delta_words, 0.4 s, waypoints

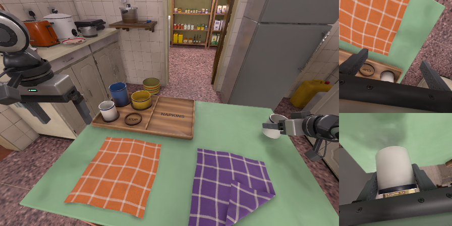R 410 373 350, -8 70 71, -99 0 -11, 66. L -285 253 259, 0 100 -1, -100 0 2, 110. Base. Camera 451, 0 67 75, 100 0 0

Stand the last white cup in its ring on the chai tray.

R left 139 up 20 away 26 ccw 10 close 10 L right 0 B500500500
